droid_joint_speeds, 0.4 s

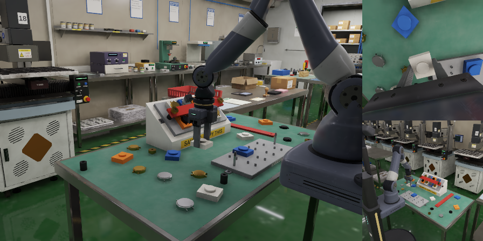R joints -23 40 99 1 41 16, 438 166 82, 0 1 -100, 12 -99 -1, 49. Torso joints 527. Base. Camera -129 871 404, 66 -70 -27, -72 -69 3

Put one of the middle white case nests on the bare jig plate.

[0.35, -0.25, 0.65, -0.02, -0.40, -0.14, 0.65, 0.000, 0.000, 0.000, 0.000]
